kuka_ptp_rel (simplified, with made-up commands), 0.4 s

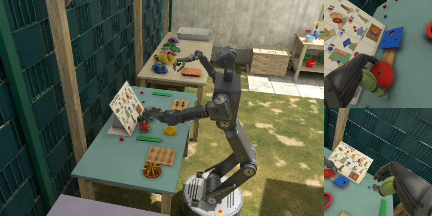R joints 5 57 39 114 81 -78 2, 432 -425 371, 38 27 -89, 90 12 42, 12, tips 15 33 124, 24 60 126, 6 61 125, -10 40 66, -21 39 60. L joints 68 6 -94 50 76 -35 2, 605 -38 31, 0 0 -100, -71 71 0, 96, tips 15 12 123, 23 -106 124, 6 -106 125, -10 -40 66, -21 -40 59. Torso joints 463. Base. Camera 93 1681 1282, 18 -84 -52, -97 -22 2

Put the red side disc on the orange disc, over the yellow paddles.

R: GRIP(12.3)
L: GRIP(92.1)
L: SET_thumb({thumb_x 0.0, thumb_y -4.7, thumb_z 0.9})
L: SET_index({index_x 1.1, index_y 8.1, index_z 1.0})
L: SET_middle({middle_x 0.0, middle_y 5.0, middle_z 0.0})
